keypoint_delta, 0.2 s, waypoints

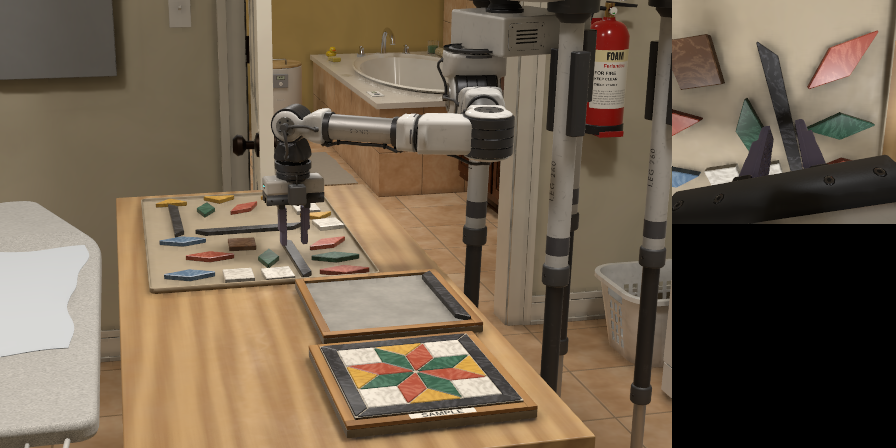R -82 609 1892, 0 100 0, 97 0 24, 29. Base. Camera 655, 0 29 96, 100 0 0

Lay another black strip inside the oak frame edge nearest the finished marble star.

R504518490500500500500500500 B500500500
